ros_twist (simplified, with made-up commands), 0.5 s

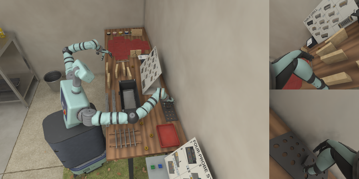R 760 -335 914, -1 0 -100, 94 -35 -1, 33, tips 13 8 105, 13 71 106, 5 36 62. L 488 353 1052, 0 0 -100, -100 0 0, 81, tips 13 10 103, 18 -89 104, 3 -90 105. Base. Camera 83 -995 2026, 33 62 -72, 88 -47 0

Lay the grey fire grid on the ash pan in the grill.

right_twist: {linear: {x: 0.003, y: -0.002, z: -0.004}, angular: {x: 0.00, y: 0.00, z: 0.00}}
right_gripper: {position: 0.033}
right_thumb: {thumb_x: 0.000, thumb_y: 0.000, thumb_z: 0.000}
right_index: {index_x: 0.000, index_y: 0.000, index_z: 0.000}
right_middle: {middle_x: 0.000, middle_y: 0.000, middle_z: 0.000}
left_twist: {linear: {x: 0.000, y: 0.000, z: 0.000}, angular: {x: 0.00, y: 0.00, z: 0.00}}
left_gripper: {position: 0.081}
left_thumb: {thumb_x: 0.000, thumb_y: 0.000, thumb_z: 0.000}
left_index: {index_x: 0.000, index_y: 0.000, index_z: 0.000}
left_middle: {middle_x: 0.000, middle_y: 0.000, middle_z: 0.000}
cmd_vel: {linear: {x: 0.000, y: 0.000}, angular: {z: 0.000}}
